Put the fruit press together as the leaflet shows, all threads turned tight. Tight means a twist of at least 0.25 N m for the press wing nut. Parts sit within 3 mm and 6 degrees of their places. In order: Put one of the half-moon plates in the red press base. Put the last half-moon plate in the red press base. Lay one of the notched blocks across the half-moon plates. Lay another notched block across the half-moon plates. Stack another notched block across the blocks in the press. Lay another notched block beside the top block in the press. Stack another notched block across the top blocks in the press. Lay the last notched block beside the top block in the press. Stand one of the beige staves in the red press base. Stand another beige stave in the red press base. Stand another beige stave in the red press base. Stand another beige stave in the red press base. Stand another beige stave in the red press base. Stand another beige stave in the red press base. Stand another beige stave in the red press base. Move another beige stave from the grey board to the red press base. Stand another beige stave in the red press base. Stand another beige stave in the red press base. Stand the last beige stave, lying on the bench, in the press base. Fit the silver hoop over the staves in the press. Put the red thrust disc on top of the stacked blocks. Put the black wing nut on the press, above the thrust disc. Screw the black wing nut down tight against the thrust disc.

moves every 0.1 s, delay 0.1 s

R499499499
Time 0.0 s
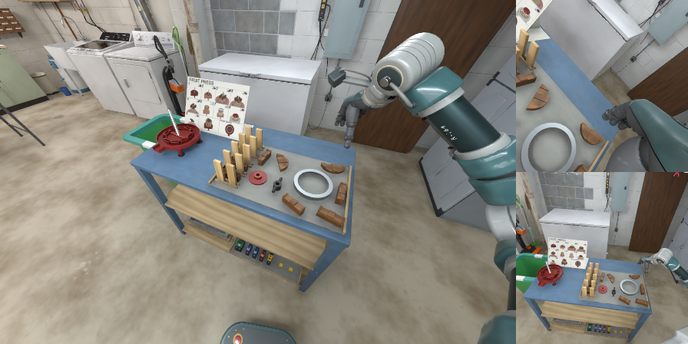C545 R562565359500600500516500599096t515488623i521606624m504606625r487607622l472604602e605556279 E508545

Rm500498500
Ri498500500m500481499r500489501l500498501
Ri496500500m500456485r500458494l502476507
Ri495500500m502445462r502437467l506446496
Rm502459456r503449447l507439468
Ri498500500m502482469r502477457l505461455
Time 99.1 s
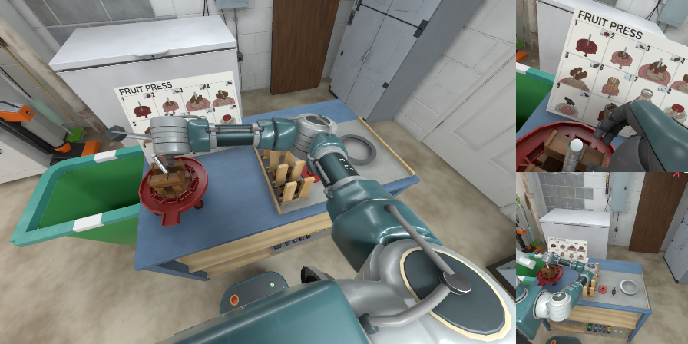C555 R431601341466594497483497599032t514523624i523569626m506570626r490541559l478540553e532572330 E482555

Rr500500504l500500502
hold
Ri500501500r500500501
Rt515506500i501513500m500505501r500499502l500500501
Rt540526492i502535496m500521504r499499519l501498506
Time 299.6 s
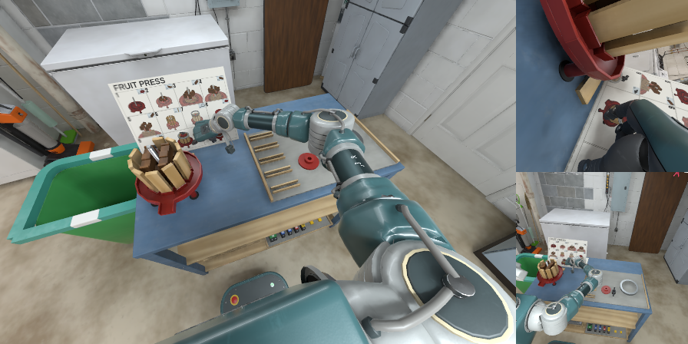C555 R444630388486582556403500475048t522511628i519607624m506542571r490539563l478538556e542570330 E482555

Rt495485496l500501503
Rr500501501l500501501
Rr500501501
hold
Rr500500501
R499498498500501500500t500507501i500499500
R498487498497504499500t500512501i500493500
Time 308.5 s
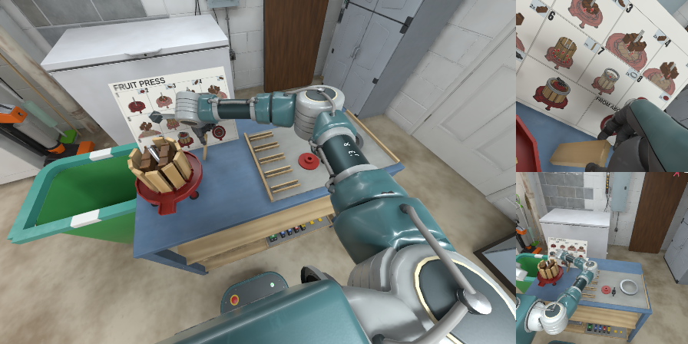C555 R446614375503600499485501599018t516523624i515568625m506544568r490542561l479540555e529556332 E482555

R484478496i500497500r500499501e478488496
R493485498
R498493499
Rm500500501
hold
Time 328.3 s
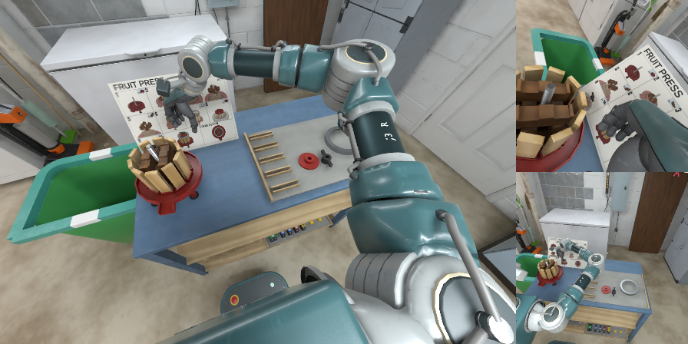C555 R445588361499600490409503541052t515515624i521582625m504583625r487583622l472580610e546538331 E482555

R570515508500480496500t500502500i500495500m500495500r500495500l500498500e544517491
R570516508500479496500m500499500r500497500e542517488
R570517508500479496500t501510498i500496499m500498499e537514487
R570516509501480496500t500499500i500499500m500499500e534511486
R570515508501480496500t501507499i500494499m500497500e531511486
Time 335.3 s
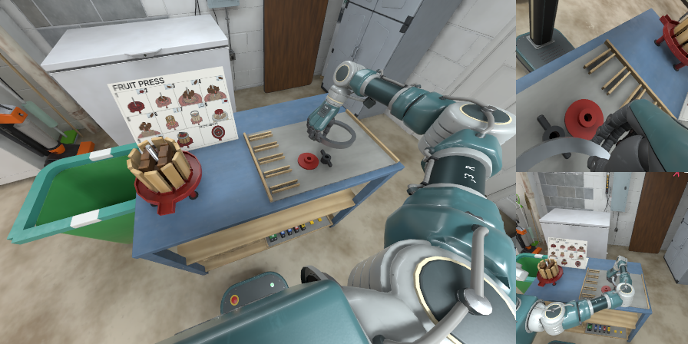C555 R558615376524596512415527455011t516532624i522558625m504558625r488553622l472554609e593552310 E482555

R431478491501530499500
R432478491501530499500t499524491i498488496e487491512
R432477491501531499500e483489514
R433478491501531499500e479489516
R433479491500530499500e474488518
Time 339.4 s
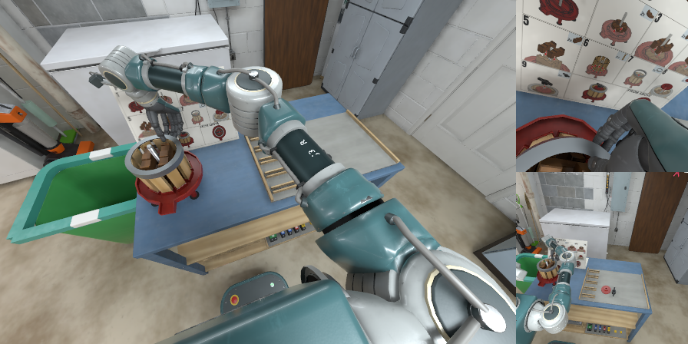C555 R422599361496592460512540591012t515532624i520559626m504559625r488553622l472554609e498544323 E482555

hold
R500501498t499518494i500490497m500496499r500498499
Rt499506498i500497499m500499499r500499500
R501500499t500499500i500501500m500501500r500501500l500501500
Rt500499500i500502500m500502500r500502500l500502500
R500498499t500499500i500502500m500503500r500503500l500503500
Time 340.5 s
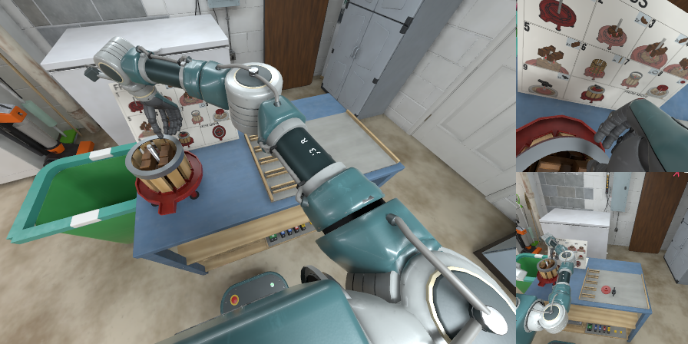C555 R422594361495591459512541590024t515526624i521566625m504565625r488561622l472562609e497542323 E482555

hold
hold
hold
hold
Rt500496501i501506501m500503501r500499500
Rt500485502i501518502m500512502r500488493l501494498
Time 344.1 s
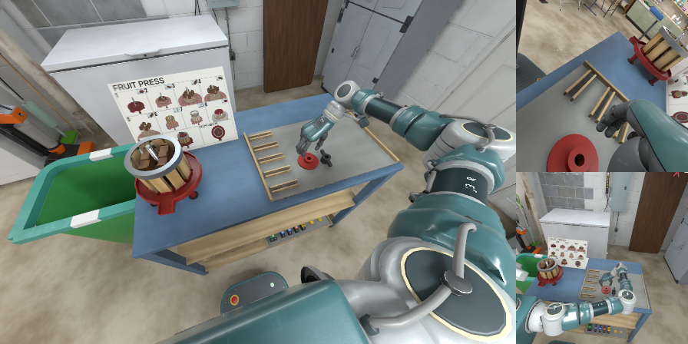C555 R551625366499600500410499456054t515513625i523581625m506581625r490540566l479539560e597559305 E482555

hold
hold
hold
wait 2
R498499499
hold
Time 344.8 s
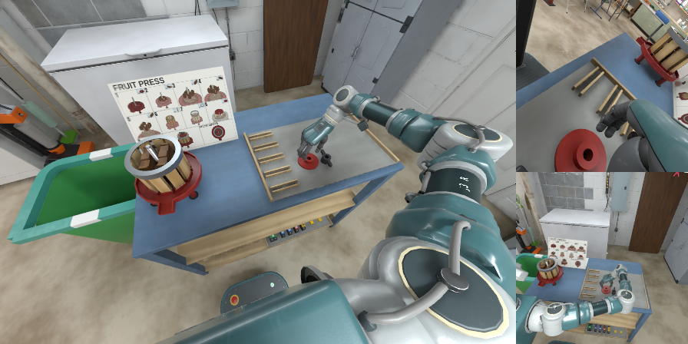C555 R552628366500600500411500454054t515513625i523581625m506581625r490540566l479539560e596561306 E482555

hold
hold
R501507498
R502515498
R502519498500499500500
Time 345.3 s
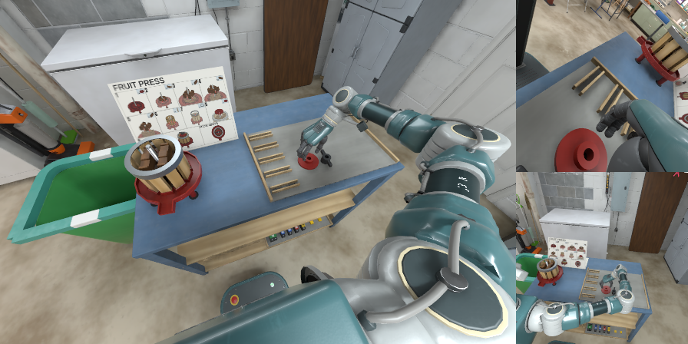C555 R552630366500600500411500454054t515513625i523581625m506581625r490540566l479539560e596561306 E482555

R501517499
R500510499
R499503498
hold
Rt500503500i500497500m500498500
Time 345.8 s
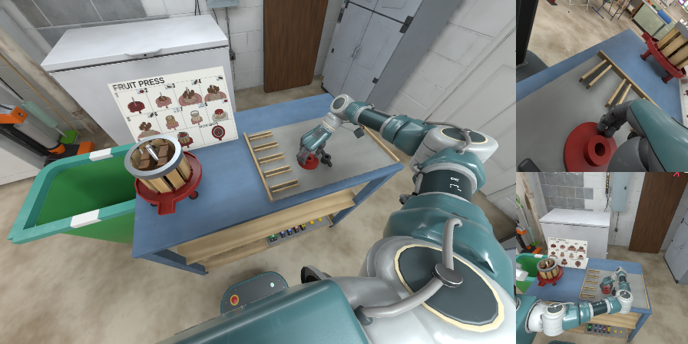C555 R553636366500600500411500454054t515512625i523581625m506581625r490540566l479539560e595564307 E482555

Rt500505500i500495500m500495500
hold
Rt500505500i500495500m500495500
Rt500504500i500495500m500496500
Rt500504500i500495500m500496500
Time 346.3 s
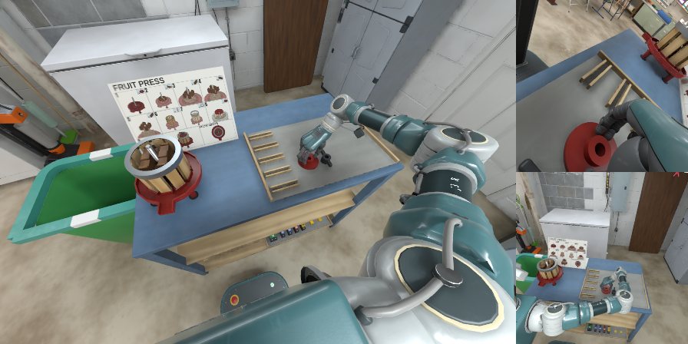C555 R553636366500600500411500454043t515517625i523575625m506576625r490540566l479539560e595564307 E482555

Rt500504500i500495500m500496500
Rt500505500i500495500m500496500
Rt500505500i500495500m500496500
Rt500505500i501500500m500496501
Rt500506499m501500500
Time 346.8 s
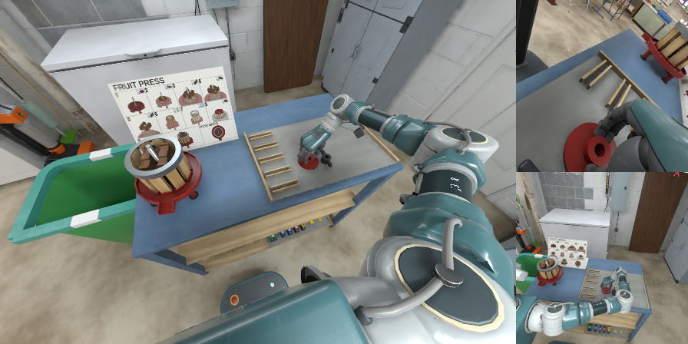C555 R553636366500600500411500453032t515522625i524570626m506570625r490540566l479539560e595564307 E482555

Rt501511497i499493498m500496498r500500499l500500499
Rt502522494i498487497m500490496r500500497l501500497
Rt502526492i498484496m499486495
Rr500500497l501501497
Rt502527491i498485496m500487495r500500497l501500497
Rt502528491m500487495l500500498
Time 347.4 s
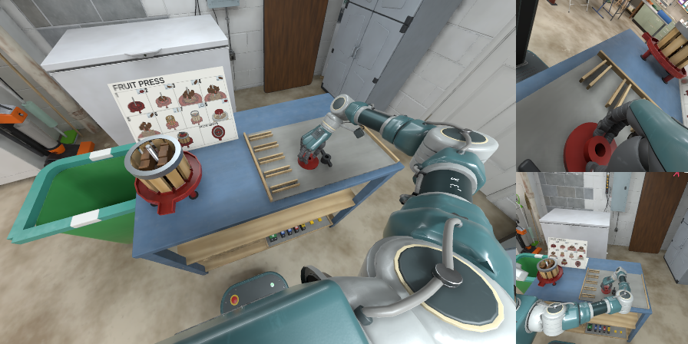C555 R553636366500600500411500454028t516525624i524568625m506569625r490540563l479539557e595564307 E482555

Rt502528490r500500497l500500498
Rt502529490i498485496m500486495l500500498
R499497499i498484496r500501497l500501498
R497485499t502530489i498484495l500501498
R492471498500501500500m499485494r500501498
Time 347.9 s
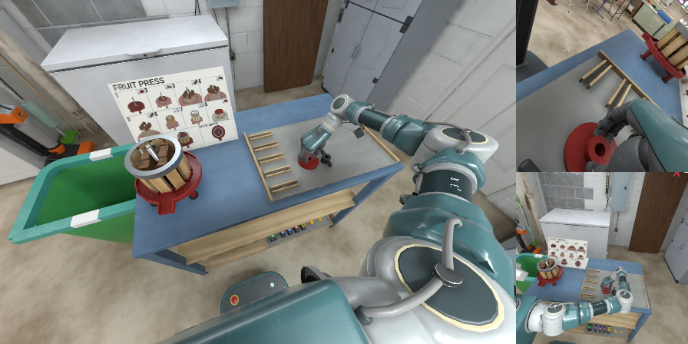C555 R553636366500600500411500454028t516525624i524568626m506569625r490540559l479540553e595564307 E482555

R474463494501505500500
R454463489500508500500r500501499l500501499e503488499
R439466486500510500500e498490504
R434469487500511500500e494493507
R434473486500512500500r499501499e490494511
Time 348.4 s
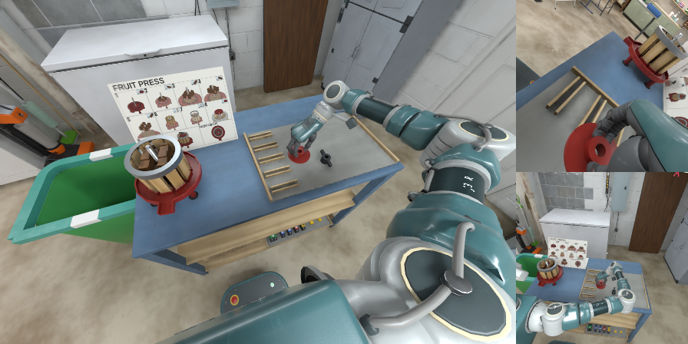C555 R537621363500600500407500462028t515525624i525567625m506569625r490542557l478541551e596559306 E482555

R435473486500512500500
R435473486500511500500
R434473486500511501500
R434473486501511501500e474491521
R434472486501512500500e470488522
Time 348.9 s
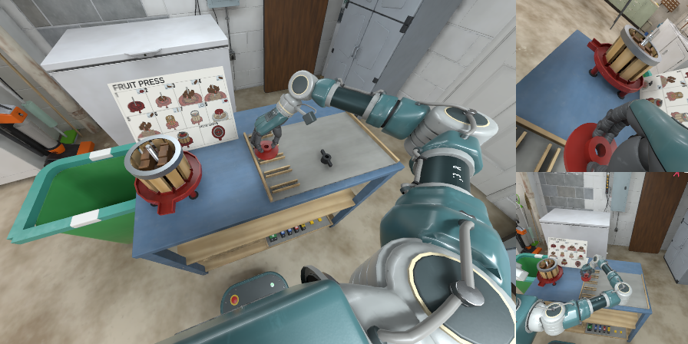C555 R507609357501600500402501479028t514525624i525567625m505569625r489542556l478542551e589556314 E482555

R434472486501512500500e465486523
R434473486500512501500e462486522
R435474486500511501500e457483521
R435473486500511500500
R434472486501512500500
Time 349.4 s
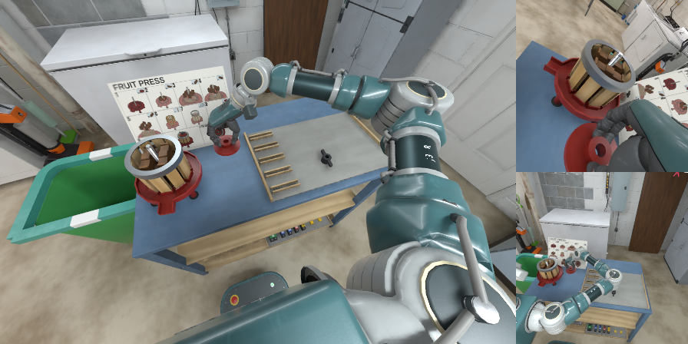C555 R470595351500600500400500501028t514525624i525567625m505569625r489542556l478542551e570549325 E482555

R434473486501512500500t505530489
R435473485501512501500e443478509
R435473486501512501500e442476504
R436474486501511501500e440477499
R440478487500510500500e441481495
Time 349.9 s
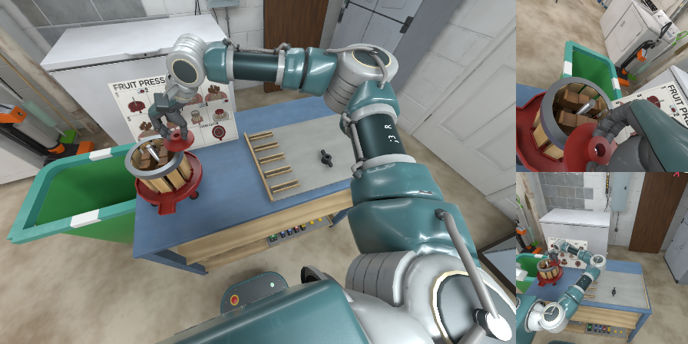C555 R437582345500600500402500522028t516525624i525567625m505569625r489542556l478542551e542538332 E482555

R456494490500508500500
R475509494
R491512498501502501500
R499504499
hold
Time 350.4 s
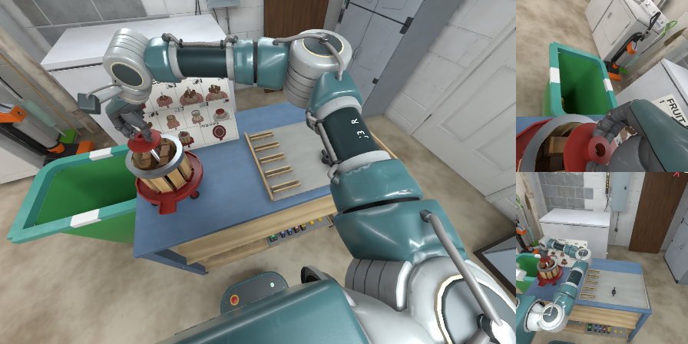C555 R418580341500600500405500532028t516525624i525568625m505569625r489542556l478542551e524534330 E482555

hold
hold
Rt503529490i497484495
R499502498
R500508497500500501500
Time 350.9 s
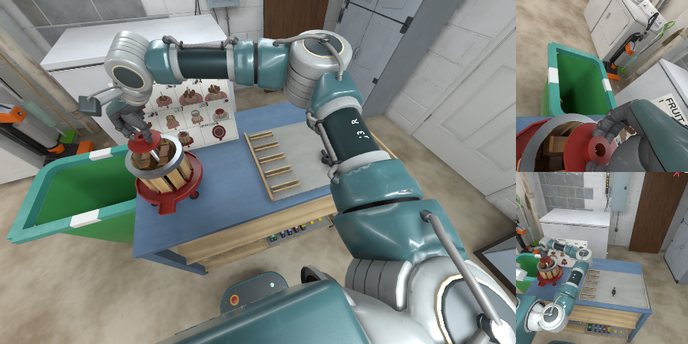C555 R418580341500600500405500533028t516525624i524568625m505569625r489542556l478542551e524534330 E482555

R501514497500500502500
R501515498
R500515499
R499515499
R499516498
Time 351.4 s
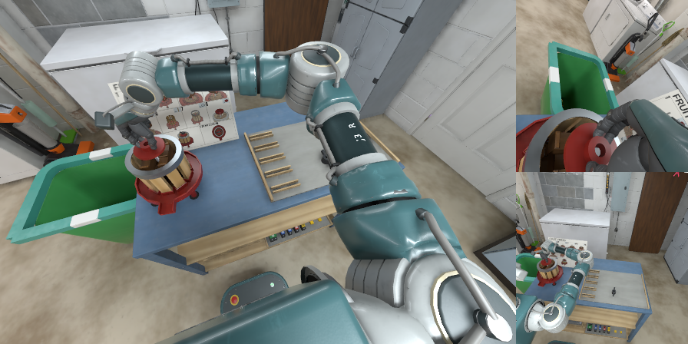C555 R418588341498600500406498533028t516525624i524568625m505569625r489542556l478542551e525538331 E482555

R500517498
R500512498
R500505499
hold
hold
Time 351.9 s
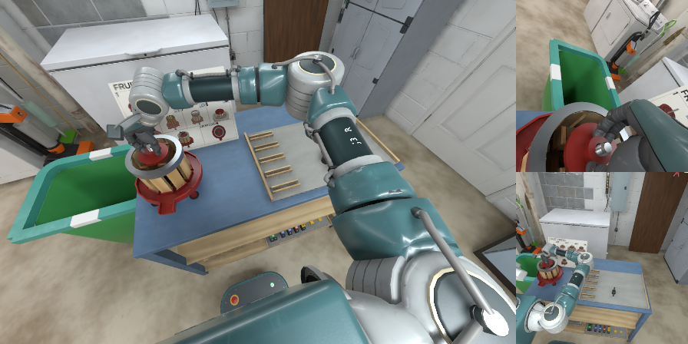C555 R418594341498600500406498533028t516525624i524568625m505569625r489542556l478542551e525542332 E482555

Rt501522493i498488496m500488495
R499500499t500508498i499496499m500496499
Rt500499500i500501500m500501500
R499497498t500499500i500501500
R499487498500500500500t500499500i500502500m500502500e499491499
R500474499t500499500i500502500m500502500
R506464500500503500500t500494500i500505500m500506500r500499501l500499501
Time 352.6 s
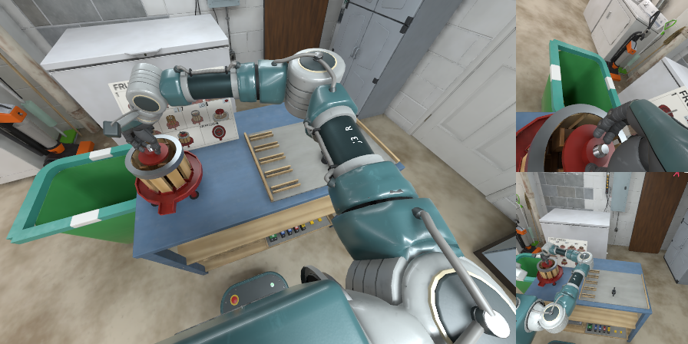C555 R418591341498600500406498533033t516523624i524570625m505571625r489542556l478542551e524541331 E482555

R516466501500508500500t500496500i500503500m500504500r501497503l500500503
R536483505500518500500t500493500i500507500m501508500r500498506l501498505
R555504509500527499500i500506500m501505500l501499503e545488500
R566516511500531499500m501503500r500500503l501498504e550492498
R566518511500532499500r500500502
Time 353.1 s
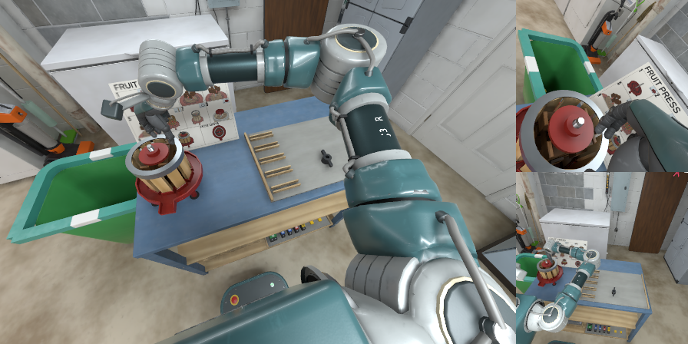C555 R435583344498600500419498558049t515515624i524578626m506580625r490540562l478540556e536532331 E482555

R565519510500532499500r500500502l501499503
R564519510500532499500r500500502l500500502
R565519510500532499500r500500502e540506492
R566518511500533499500r500500502e538505490
R566518511500533499500e536507489
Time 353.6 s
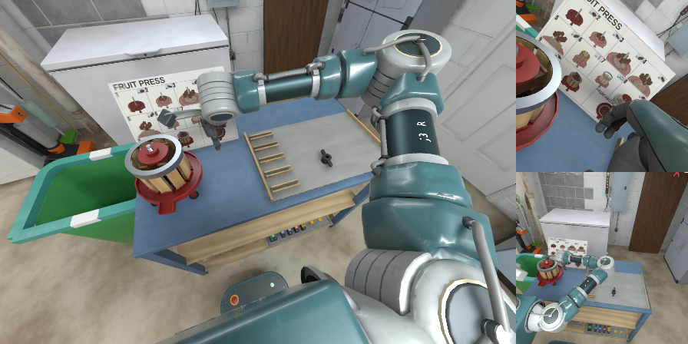C555 R468592349498600501463498593050t515514624i524579626m507580625r490540565l478539559e559533328 E482555

R566519511500532499500e534511488
R566519510500532498500e533512487
R566519510499532498500e533512485
R565519510499533499500e531512484
R566519511500533499500e529513483
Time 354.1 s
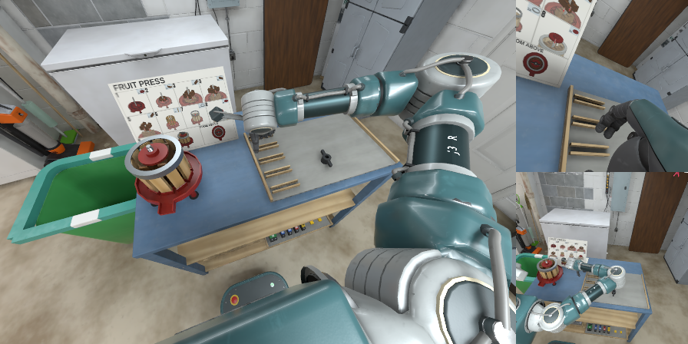C555 R502601355499600501519499598050t515514624i524579626m507580625r490540566l478539559e578538321 E482555

R566518511500532499500e527511482
R566519511499532499500
R566518511499532499500
R566518511500533499500
R565518510500532499500e517508484
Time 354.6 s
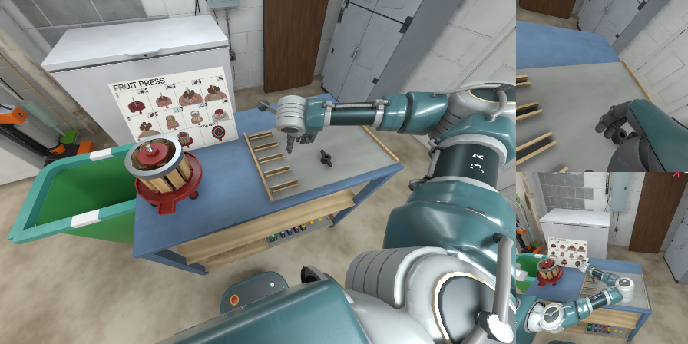C555 R536611361499600500569500572050t515514624i524579626m507580625r490540566l478539559e592544312 E482555

R564518510500532499500e514506486
R563518510500531499500e513505487
R558520509500528499500
R540523506500519499500
R520525502500510500500
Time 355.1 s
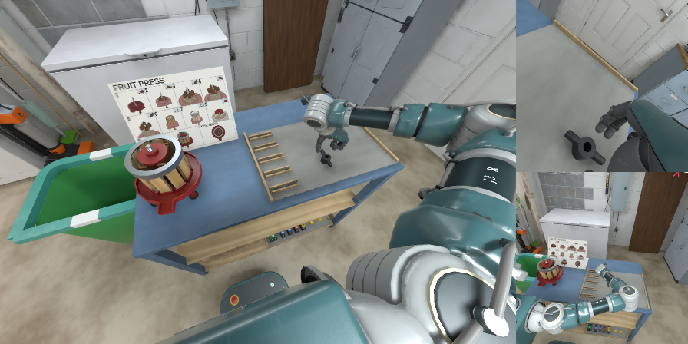C555 R568621366500600500596500527050t515514624i524579626m507580625r490540566l478539559e599548304 E482555

R505516500501504500500
hold
R499499499
hold
R499501499
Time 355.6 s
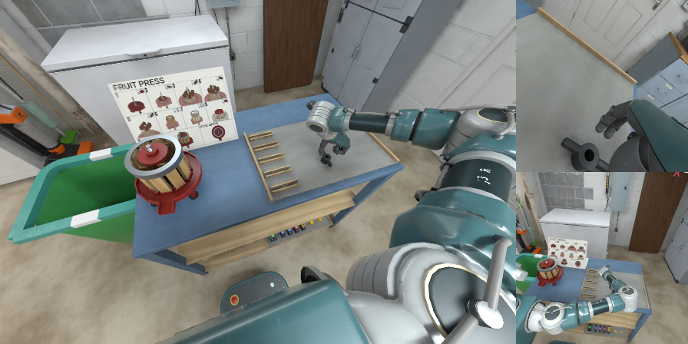C555 R571627367500600500598500521050t515514624i524579626m507580625r490540566l478539559e599550304 E482555

R498508498
R497516498
R498519498
R498517498
R499510498
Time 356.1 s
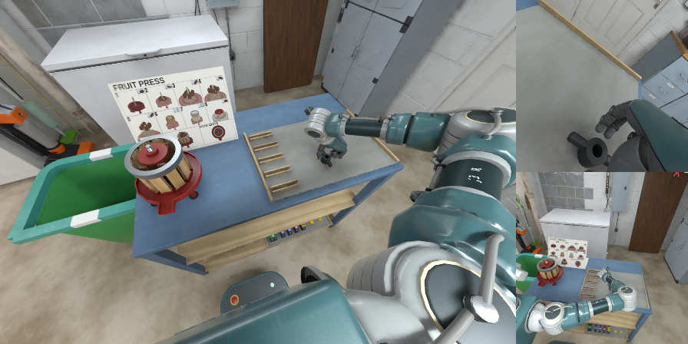C555 R570634366500600500598500521050t515514624i524579626m507580625r490540566l478539559e598552306 E482555

hold
R500499499500501500500
Rt500503500i500497500m500497500
Rt500505500i500495500m500495500
Ri500495500m500495500
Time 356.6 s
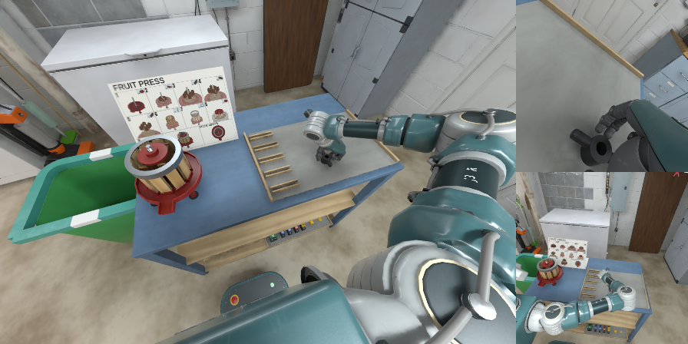C555 R570635366500600500598500520047t516516624i524578626m507578625r490540566l478539559e597553306 E482555

R499499499t499504500i500494500m500495500
Rt499504500i500494500m500495500
Rt500504500i500494500m500495500
Rt500504500i500494500m500495500
Rt500504500i500499500m500495500
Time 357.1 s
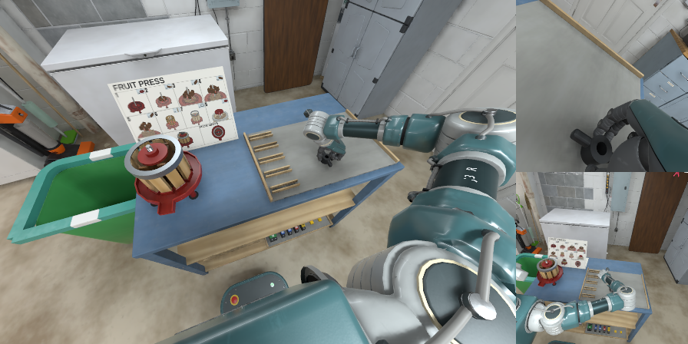C555 R570635366500600500598500520034t515522624i524570626m506571625r490540566l478539559e597553307 E482555

Rt500504500m500499500
Rt501506499i499495499m500497499
Rt502518495i498488497m499491496r500501498l501500498
Rt503529490i498483495m499485494r500500497
Rt503531488i498482494m499484493r500500497l501501497
Rt502528490i498483495m500485494r500500497
Rt501521494i498487497m500488496r500500497l501500498
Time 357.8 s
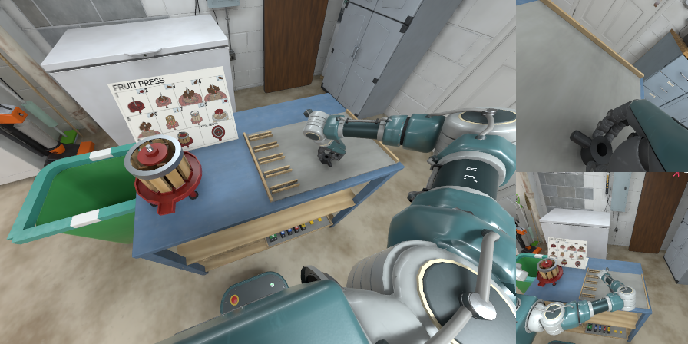C555 R570635366500600500598500520026t515526624i524567625m506568625r490540563l479539557e597553306 E482555

Rr500500497l500500498
Rt502522493r500500497l500500498
R499497499l500500498
R497484499500498500500r500501497l500501498
R492470498500495500500
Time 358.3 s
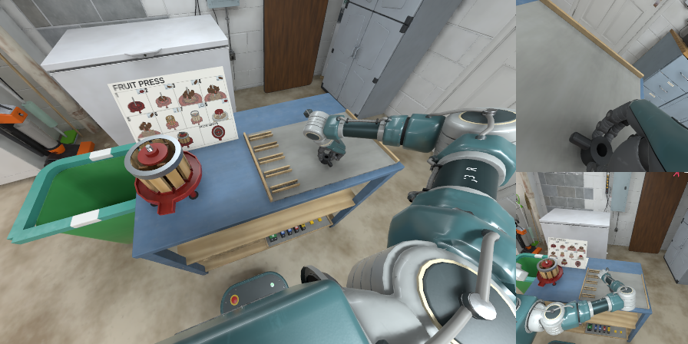C555 R570635366500600500598500520027t515525624i525566626m506567625r490540559l479540554e597553306 E482555

R475465494500485500500t503524493i497487496l500501498e504488497
R457469491500474500500r500501499e500489500
R446475490500467500500t503527491i497485495m499486495l500501499e496491503
R444480490500466500500t504530489i498483494m499485494r500501499e494493506
R444482489500466500500t504532488m500484493r499501499e493495507
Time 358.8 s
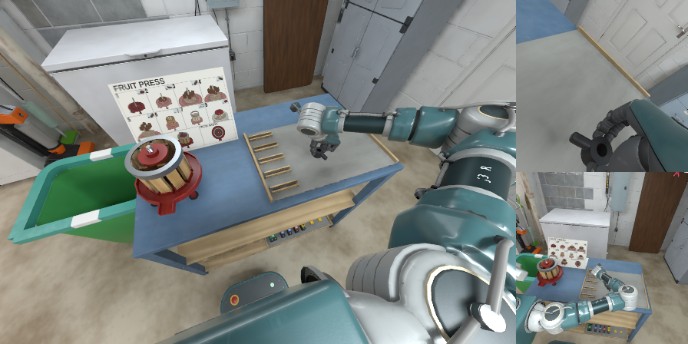C555 R555621364500600500586500550027t514525624i524566626m506567625r490541557l478541551e598548306 E482555

R444481489500465500500r499501499e491494508
R444481489500465500500e492493508
R444480489500466501500e489491509
R444480489500466501500e487491510
R444481489500465500500e485491511
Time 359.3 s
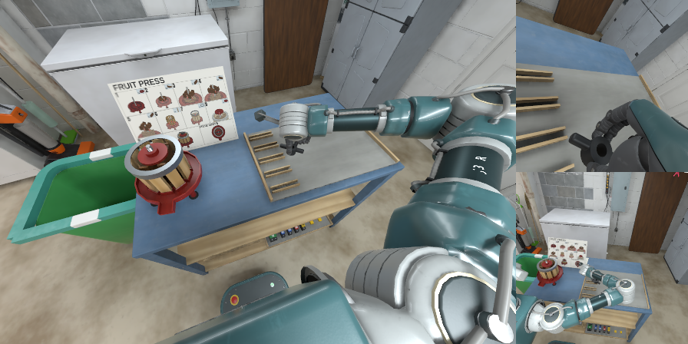C555 R527612359500600500542500591026t514525624i525565625m507567625r490542556l478542551e593544311 E482555

R444481490500465500500e486490511
R444481489499466501500
R444480489499466501500
R444481489500465501500
R444481490500465501500e478489512
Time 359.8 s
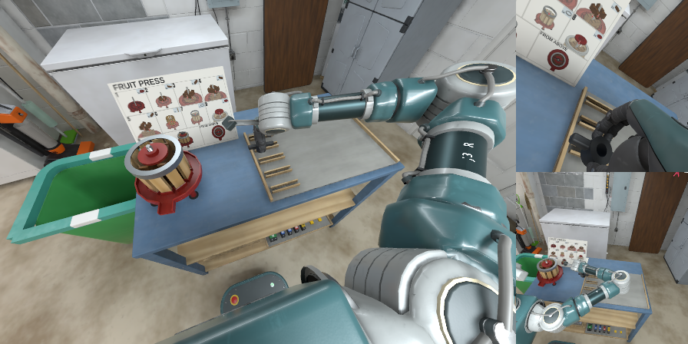C555 R499603355501600500481500598026t514525624i525565625m507567625r490542556l478542551e584539317 E482555

R444481490500466501500e473488513
R443480490500466501500t505532488r500501500e472488513
R443481489499466501500e470491513
R444481490499466501500e465494513
R444481490500466501500e462498513
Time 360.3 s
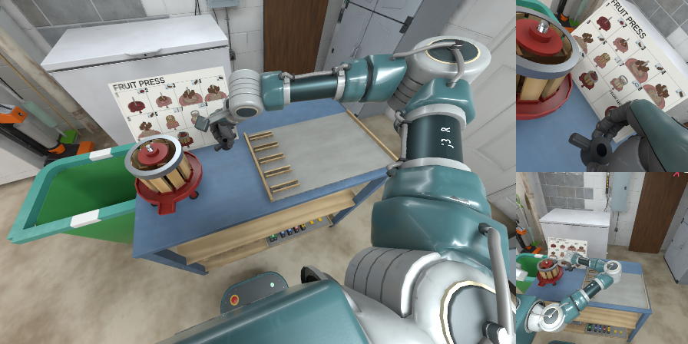C555 R470594350501600500428501569026t515525624i525565625m507567625r490543556l478542551e569533325 E482555

R444481490500465501500e459500512
R443481489499465501500
R443480490499466501500
R444481490500466501500
R445481490500466500500
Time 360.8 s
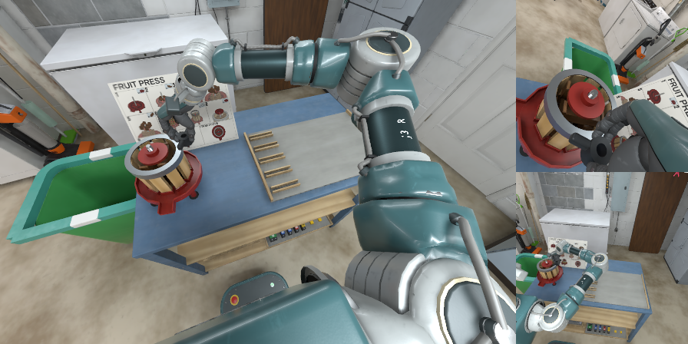C555 R442584345501600500401501515026t515525624i525565625m507567625r490543556l478542551e546534331 E482555

R448483489500467500500e434512498
R459490490500474501500t506532488e445510495
R473499492501482501500e463508494
R488502496501491501500e482505496
R496500498
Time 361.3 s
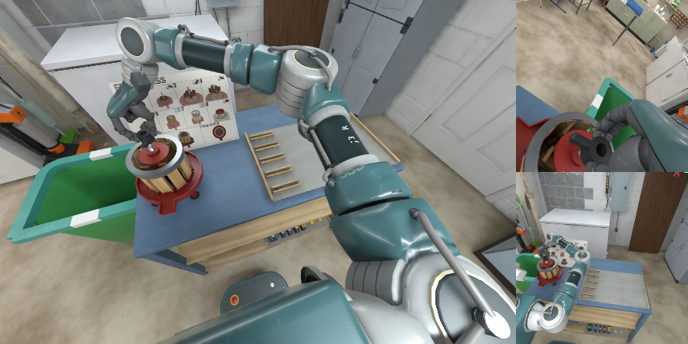C555 R420579342500600500406500466026t516525624i525565626m507567625r490543556l478542551e519539330 E482555

hold
hold
hold
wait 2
R500500499
hold
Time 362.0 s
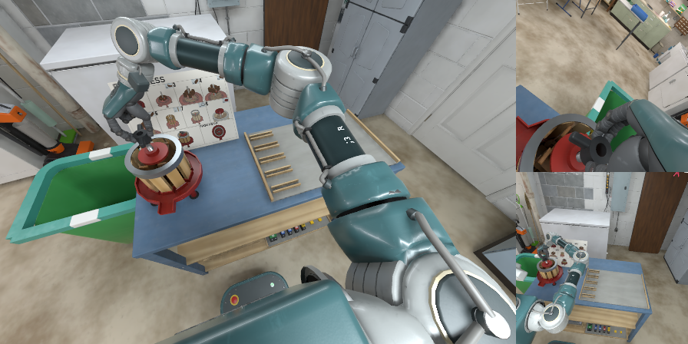C555 R418578341500600500407500464026t516525624i525565626m507567625r490543556l478542551e517539330 E482555

R500499499
hold
hold
R500506497
R500512497500501500500
R500513497499504500500
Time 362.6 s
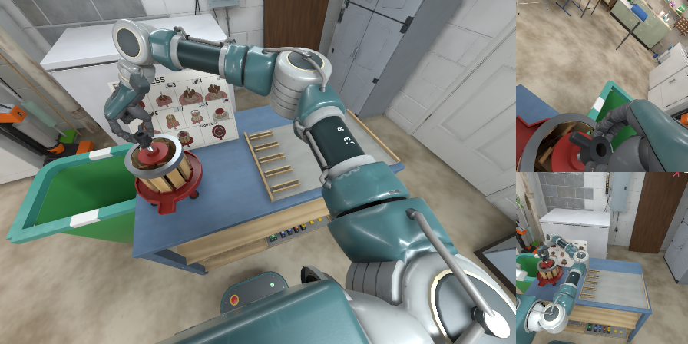C555 R418580341500600500407500464026t516525624i525565626m507567625r490543556l478542551e518540330 E482555

R499507498500510500500
R499503499500522500500
R500500499501533500500t503531488m498484494e517477500
R500500499501539500500
R500500499501541500500
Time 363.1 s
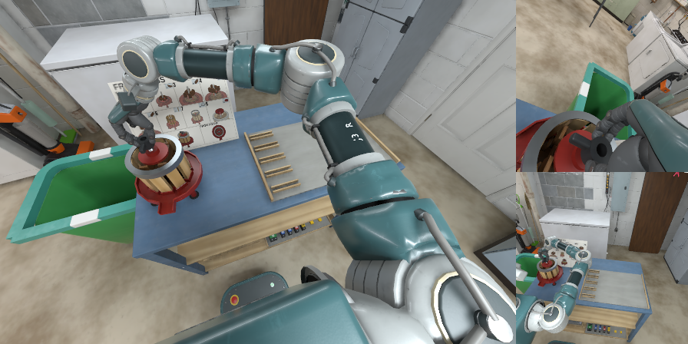C555 R418583341500600500400500499025t517526624i525565625m506567625r490543556l478542551e522537331 E482555

R500500500500541500500
R500500500500541500500t502530488i496483494
R500500500501541500500e482471487
R501500500501541500500
R501500500501541500500e472481485
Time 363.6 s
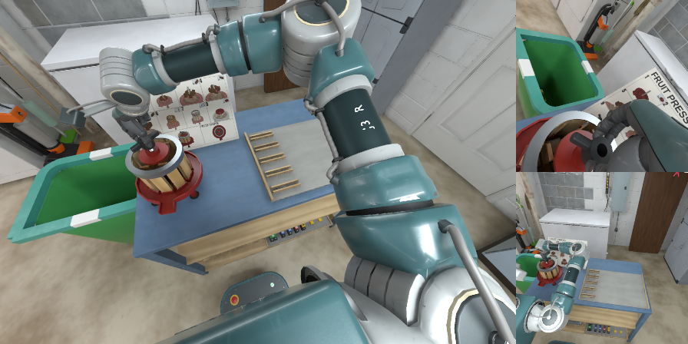C554 R418584341500600500423500564025t517526624i524566625m505567625r490543556l478542551e520521327 E482555

R501500500501541500500
R501500500501541500500t501530489
R501500500500538500500e470505490
R501499500500524500500
hold
